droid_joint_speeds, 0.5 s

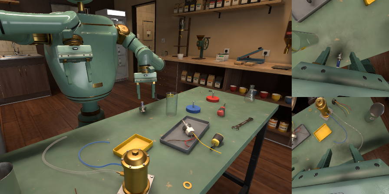R joints 98 48 -88 133 -149 118 59, 415 -193 252, 40 -11 -91, -25 -97 0, 56. L joints 48 34 -55 119 94 -126 -105, 414 130 112, 18 -10 -98, -56 -83 -2, 63. Torso joints 388. Base. Camera 995 -403 392, -69 64 -34, 68 74 0

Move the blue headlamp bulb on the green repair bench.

[0.00, 0.00, 0.00, 0.00, 0.00, 0.00, 0.00, 0.49, -0.31, 0.21, 0.00, 0.23, -0.15, 0.09, -0.10, 0.40, 0.000, 0.000, 0.000, 0.000]
